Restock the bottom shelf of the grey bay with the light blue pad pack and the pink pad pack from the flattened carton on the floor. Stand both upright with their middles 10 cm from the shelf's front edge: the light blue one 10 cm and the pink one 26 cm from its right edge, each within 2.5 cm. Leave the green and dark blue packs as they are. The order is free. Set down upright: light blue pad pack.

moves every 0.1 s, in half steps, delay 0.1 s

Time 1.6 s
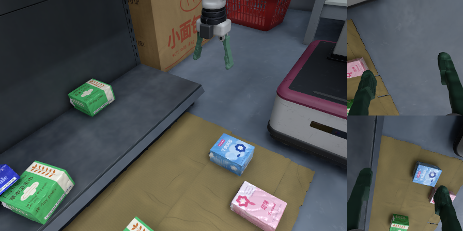C542 R524590409500600500579500439100e563545455 L624590298500600500579500439100e648554351

hold
R500502494500504498500 L498500498
R502508482498510498500 L494498494
R506514468496520494500 L490498490
R510518456496528492500 L488498490500502498500
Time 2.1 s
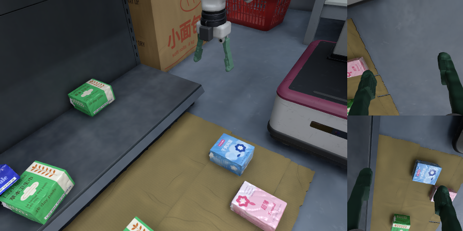C542 R524591406501600499576498435100e563546453 L623590297500600500579500439100e648554350

R510520446496532492500 L484496488
R512522440496534490500 L482494484
R514522438498534490500 L480494480500500498500
R514520438498536490500 L478494480
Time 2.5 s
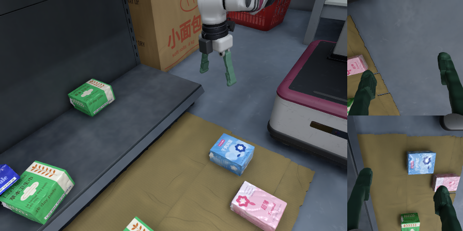C542 R526596394508600495557491418100e565552441 L620589294501600500579499438100e645553346

R513518436498536490500 L480492482500502498500
R515516434500536490500 L482492484500502498500
R517516434500536490500 L484492484
R519514434500536490500 L486494486500500498500
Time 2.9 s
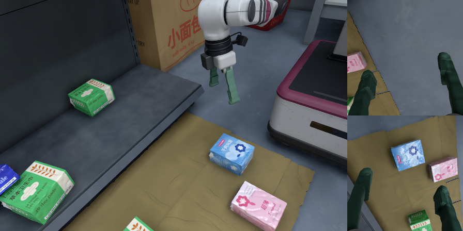C542 R530600378515598491528487405100e567555423 L615587290503600500578497438100e642550340

R519512434502534490500 L488494488
R521512432504534490500 L490494490
R521510430502536490500 L492496494
R523508430502536490500 L494496494498500498500
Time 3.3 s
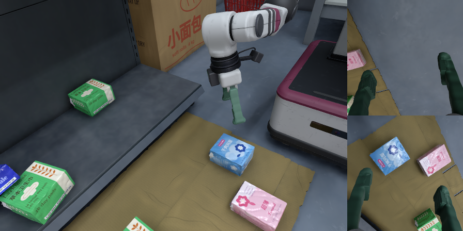C542 R534603362520597488500488401100e569555410 L612586288504600500578497437100e640549338

R525508432504536490500 L496498496
R525508432504536490500
R525508430502534490500
R525506430502534490500
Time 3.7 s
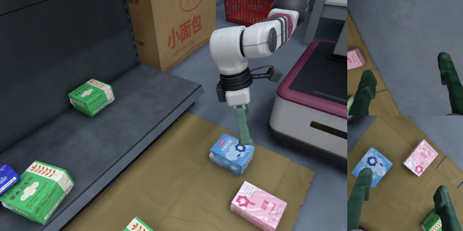C542 R540605347524596485473492404100e570552398 L612586287505600499578495437100e639548337

R527504430504536490500
R527504432504536492500
R526502438502532492500
R522502448502528494500
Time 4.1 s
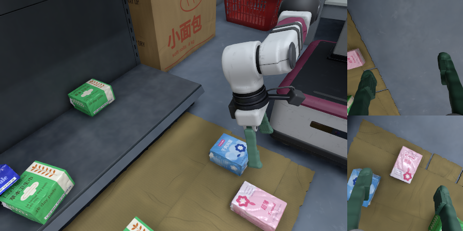C542 R545606334526595482451497413100e571549390 L612586287505600499578496437100e639548337

R518502460502522496500
R514500472500516496500
R506500484500508498500
R502500494
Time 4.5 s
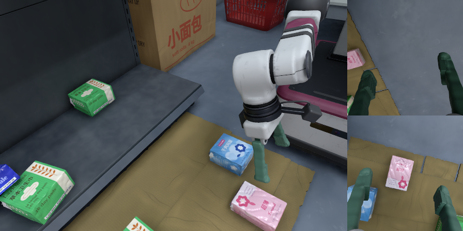C542 R548606325527594479438500421100e572546384 L612586287505600499578496437100e639548337

hold
hold
hold
R500504500 L500502500
R500512500e500514500 L500512500e502512498
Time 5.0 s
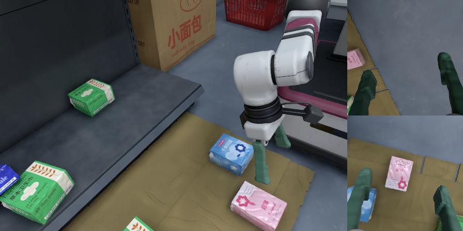C542 R548606325527594479438500421100e572546384 L612586287505600499578496437100e639548337

R500524500e500528502 L500526500e500528498
R500538500e500540502 L500536500e500538498
R500546500e498542500 L500544500e502542500
R500552500e498542500 L500552500e502544502
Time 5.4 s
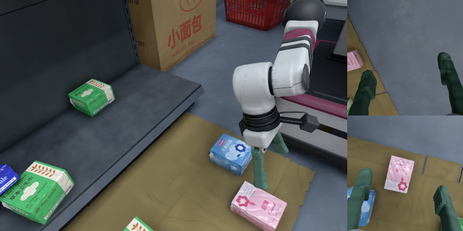C542 R548613325527594479438500421100e572551384 L612593287505600499578496437100e639553337

R500550500e498542500 L500550500e502544502
R500542500e500542500 L500544500e502542500
R498538500e500542500 L500540500e502542500
R500540500e500542500 L500540500e500542500
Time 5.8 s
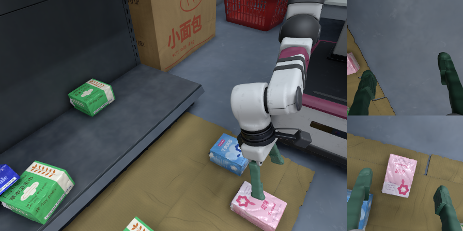C542 R548624325527594479438500421100e572560384 L612603287505600499578496437100e640563338

R500542500e500542500 L500540500e500542500
R500540500e500542500 L500540500e500542498
R500542500e500542500 L500542500e500542500
R500542500e500542500 L500542500e500542500
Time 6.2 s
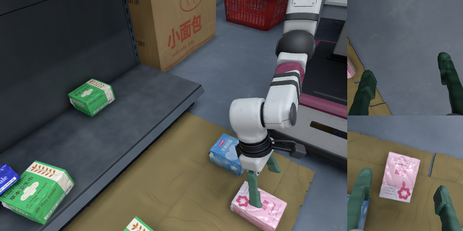C542 R548633325527594479438500421100e572570384 L612613287505600499578496437100e640572338

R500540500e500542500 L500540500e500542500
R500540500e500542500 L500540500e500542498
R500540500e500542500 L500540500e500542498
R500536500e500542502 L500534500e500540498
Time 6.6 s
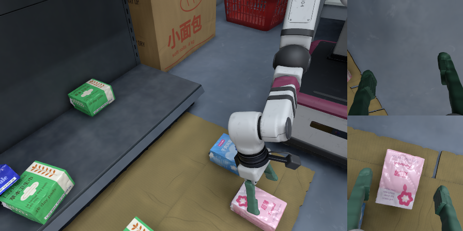C542 R548642325527594479438500421100e572579384 L612622287505600499578496437100e640582338

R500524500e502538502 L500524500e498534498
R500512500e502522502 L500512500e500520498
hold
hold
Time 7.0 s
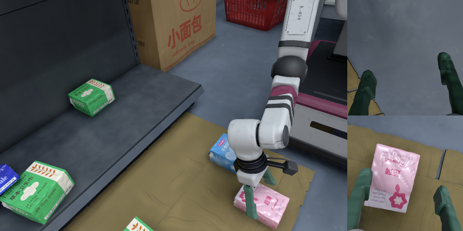C542 R548646325527594479438500421100e572587384 L612626287505600499578496437100e639589337

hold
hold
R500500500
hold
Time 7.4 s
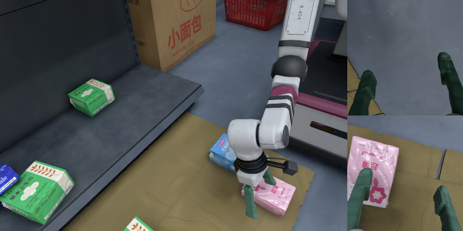C542 R548647325527594479438500421100e572586384 L612626287505600499578496437100e639589337

R500494500e500492500 L500494500e500492500
R500478500e500478500 L500478500e500478500
R500462500e500464500 L498462500e500464500
R500456500e500458500 L500456500e500458498
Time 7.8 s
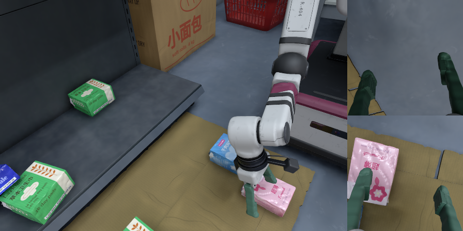C542 R548642325527594479438500421100e572582384 L612621287505600499578496437100e639584337

R500458500e500458500 L500458502e502458500
R500466500e500460500 L500466500e502462500
R500482500e500476500 L500482500e502476500
hold
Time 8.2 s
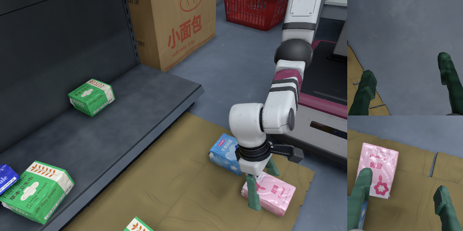C542 R548635325527594479438500421100e572575384 L612614287505600499578496437100e639577337

hold
hold
hold
R508508510498500498500
R516518522498500496500
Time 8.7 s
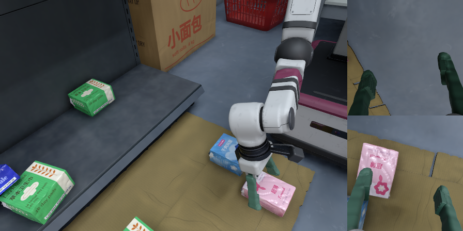C542 R548635325527594479438500421100e572575385 L612614287505600499578496437100e639577337

R524528534496498494500
R528534540494498492500
R530534540496498492500
R528528534496498494500
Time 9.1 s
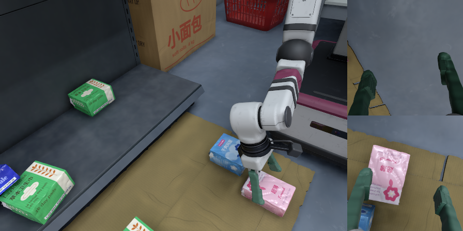C542 R554641333532592476439500421100e577579392 L612614287505600499578496437100e639577337

R524520526
R516514518
R508506508
hold
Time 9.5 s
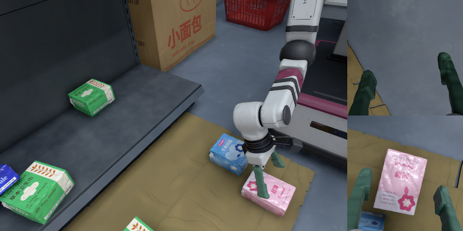C542 R558645338533591475440500420100e581581396 L612614287505600499578496437100e639577337

hold
hold
R492514506
R486528512
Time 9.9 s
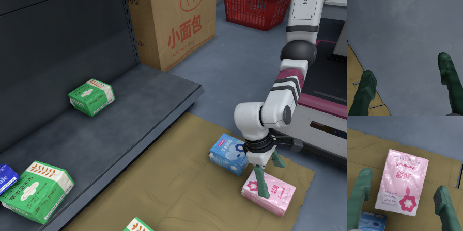C542 R558646338533591475440500420100e580581396 L612614287505600499578496437100e639577337

R490532510
R498532502
R498532500
R498530500
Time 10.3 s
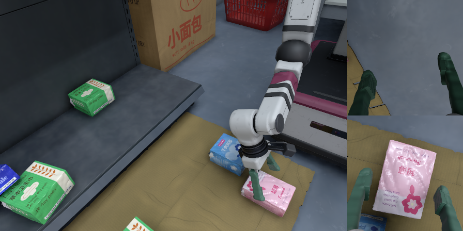C542 R557654340534591475440500420100e577580395 L612614287505600499578496437100e639577337

R500530500
R500528500
R500522500
R500518500
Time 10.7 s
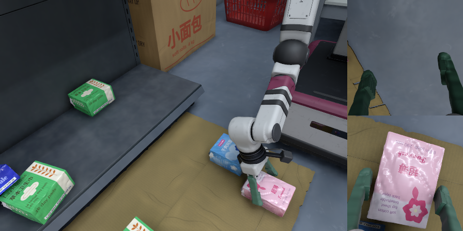C542 R557660340534591475440500420100e574579393 L612614287505600499578496437100e639577337

hold
hold
hold
R500500502500500500475
R500502500
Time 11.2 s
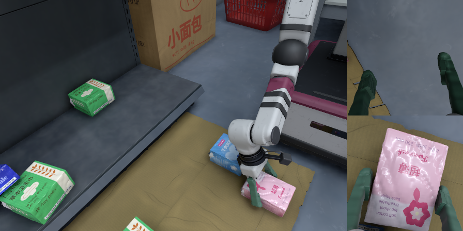C542 R557661340533591475440500420100e574579392 L612614287505600499578496437100e639577337

hold
hold
R500500500
hold
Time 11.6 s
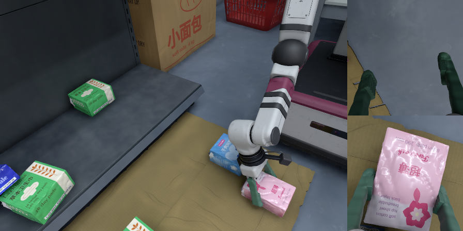C542 R557661340533591475440500420084e573579392 L612614287505600499578496437100e639577337

hold
hold
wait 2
R500488500
R500472500
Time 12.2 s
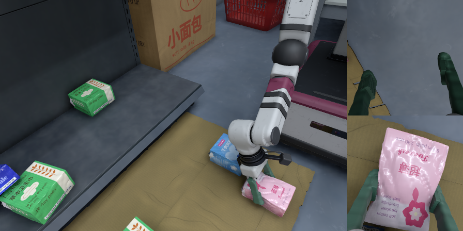C542 R557661340533591475440500420076e574579393 L612614287505600499578496437100e639577337

R500450498
R498430498
R492412494504502500500
R482404492508504502500
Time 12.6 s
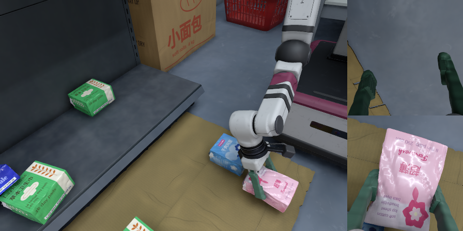C542 R556651339533591475440500420076e578581396 L612614287505600499578496437100e639577337

R462408494514502508500
R442418502518502514500
R426438521520500522500
R418456537520500528500
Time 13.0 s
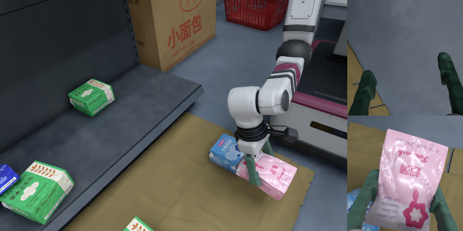C542 R546630340525596484437503422076e574579392 L612614287505600499578496437100e639577337

R416468545520500532500
R416474551520500532500
R416474555520500532500
R414474559520500532500
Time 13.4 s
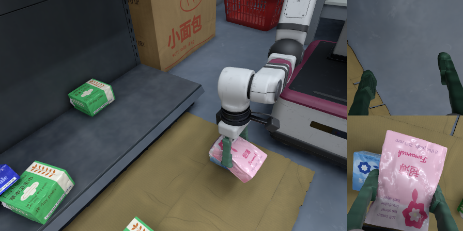C542 R528623350502600499437501423076e569578394 L612614287505600499578496437100e639577337

R416476561522500530500
R417476563522500530500
R417476565522500532500
R417476565522500532500
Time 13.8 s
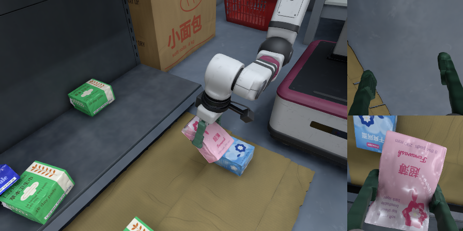C542 R510617364480597515437499423076e563578398 L612614287505600499578496437100e639577337

R419476567522500530500
R421476567522500530500
R423478567522500530500
R425480567522500530500
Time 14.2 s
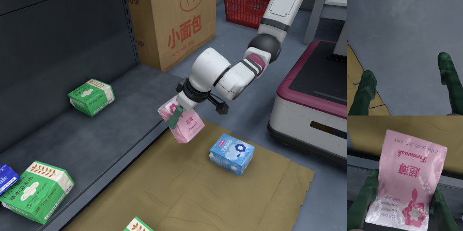C542 R492612379459586531437498422076e557578403 L612614287505600499578496437100e639577337

R427482567522500530500
R431482567522498530500
R433484567524498530500
R433490569524498530500
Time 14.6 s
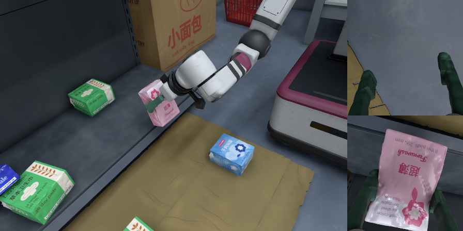C542 R478609392444571543438498422076e553577409 L612614287505600499578496437100e639577337

R435500571524498530500
R441512566522498528500
R454528548516498520500
R472540530510500512500
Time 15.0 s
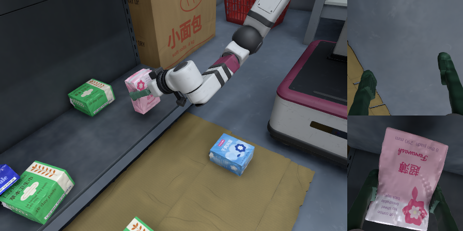C542 R463609409430547554439500421076e549575414 L612614287505600499578496437100e639577337

R488538514
R496530504500498502500
R500516500
hold
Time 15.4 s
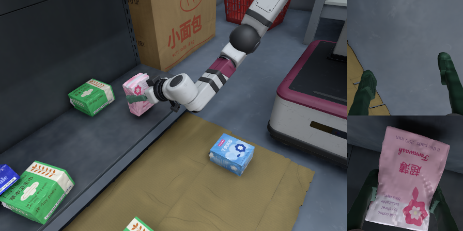C542 R460616412428542556439500421076e548575412 L612614287505600499578496437100e639577337

hold
hold
R500510500
R500518500
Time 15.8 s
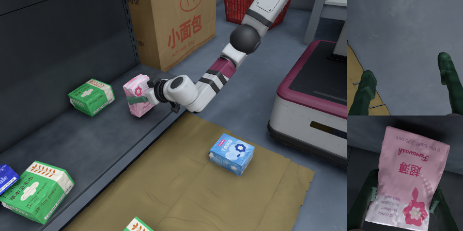C542 R460616412428542555439500421076e548574412 L612614287505600499578496437100e639577337

R500518500
R500514500500500500524
R500508500
R500506500
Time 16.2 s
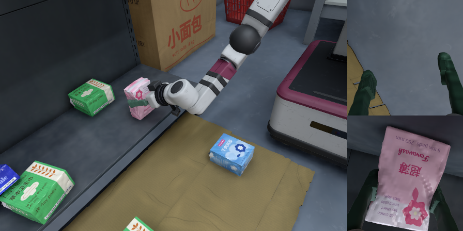C542 R460620412428542555439500421076e547574410 L612614287505600499578496437100e639577337

hold
hold
hold
hold
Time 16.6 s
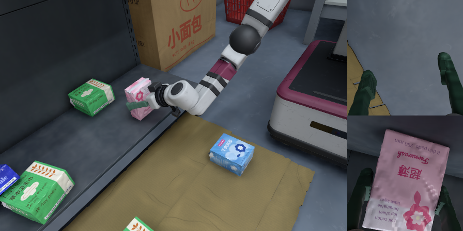C542 R460621412428542555439500421100e547574409 L612614287505600499578496437100e639577337

hold
hold
hold
hold
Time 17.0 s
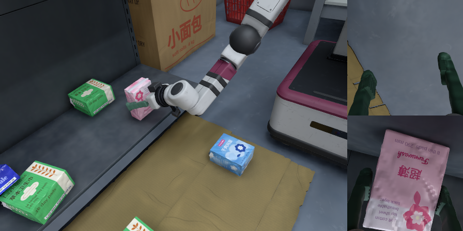C542 R460621412428542555439500421100e547574409 L612614287505600499578496437100e639577337

hold
hold
R514494490
R530488478
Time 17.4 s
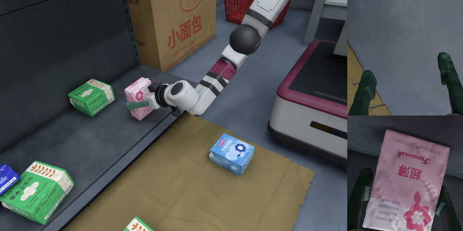C542 R460621412428542555439500421100e547574409 L612614287505600499578496437100e639577337

R548484466498500498500
R560484456496502496500
R568496451490502488500
R574508451484502478500
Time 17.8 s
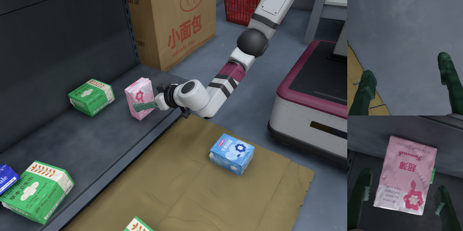C542 R470618404429544555439500421100e554578410 L612614287505600499578496437100e639577337

R570518455480502472500
R564524461478500472500
R560528468478500470500
R556528470478502470500
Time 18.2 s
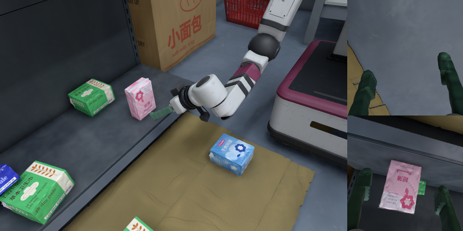C542 R486622394441567545438499421100e563581409 L612614287505600499578496437100e639577337

R556528472478502470500
R556528474478500468500
R556528476478498468500
R556528476478500470500
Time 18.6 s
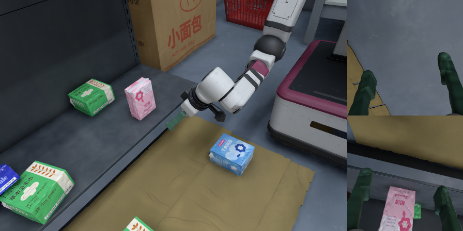C542 R497627388456583534438500422100e566582409 L612614287505600499578496437100e639577337

R558528478478500470500
R558526478478500470500
R558524478478498470500
R558524480478498468500
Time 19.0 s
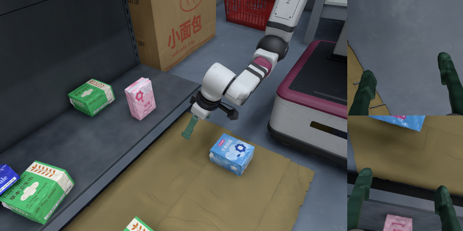C542 R510633383476595519438500421100e569583412 L612614287505600499578496437100e639577337

R560522480478498468500
R560520482478498470500
R560518480478500470500
R560518482478500470500
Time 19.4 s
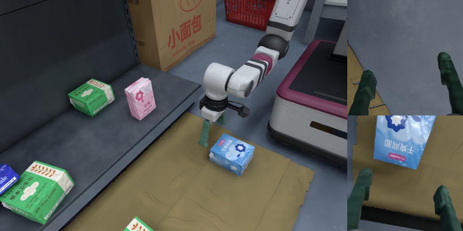C542 R525638377501600499440500420100e571584417 L612614287505600499578496437100e639577337

R552514484482498474500
R544512488484498478500
R532508490488500484500
R522504494492500488500
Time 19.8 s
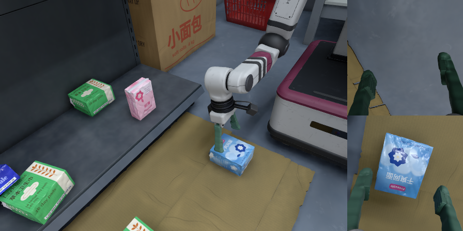C542 R535642374519597486440500420100e573585421 L612614287505600499578496437100e639577337

R510502498
hold
hold
R500500500
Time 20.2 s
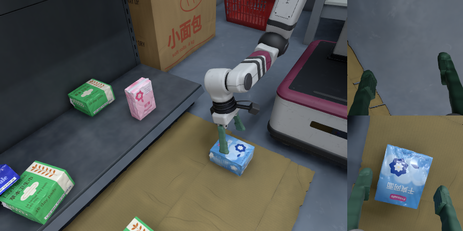C542 R537642373522596484441500420100e572585421 L612614287505600499578496437100e639577337

R500502500
R496516506
R492532510500502500500
R492538510
R496538504
